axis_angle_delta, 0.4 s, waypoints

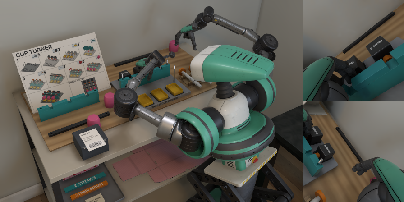R 566 -266 192, 1 0 -100, 98 22 1, 95, tips 14 -8 124, 24 102 125, 7 102 126, -10 40 66, -21 40 59. L 631 -34 78, 17 -3 -99, -96 20 -17, 42, tips 15 -18 124, 24 -75 125, 6 -75 125, -10 -41 65, -22 -39 58. Base. Camera -501 979 1064, 58 -54 -61, -69 -73 -1

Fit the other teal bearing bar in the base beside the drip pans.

right position: 0.0 0.0 0.0; gripper: 9.5; thumb: 0.0 0.0 0.0; index: 0.0 0.0 0.0; middle: 0.0 0.0 0.0; ring: 0.0 0.0 0.0; little: 0.0 0.0 -0.1
left position: 0.2 0.5 5.9; rotation: 0.70 0.29 0.65 0.7; gripper: 4.3; thumb: 0.0 0.0 0.0; index: 0.0 0.0 0.0; middle: 0.0 -0.1 0.1; ring: 0.0 0.0 0.0; little: 0.1 0.0 0.2
base: 0.0 0.0 0.0
